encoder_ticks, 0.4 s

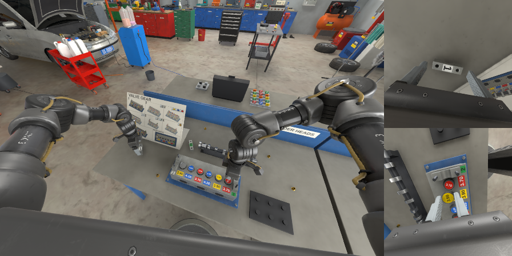R joints 93 17 -116 125 -68 -12 119, 380 -136 157, 0 0 -100, -97 23 0, 29. L joints 82 39 -122 74 -52 3 60, 545 399 39, 0 0 -100, 93 37 0, 96. Torso joints 910. Base. Camera 129 9 737, 66 7 -75, 11 -99 0
3103,2237,730,3472,1276,1914,3400,29,2976,2492,655,2893,1459,2085,2729,96,910,0,0,2048

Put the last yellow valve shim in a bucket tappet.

3061,2064,764,3250,1273,1968,3371,27,2973,2491,654,2891,1461,2085,2728,96,912,0,0,2048
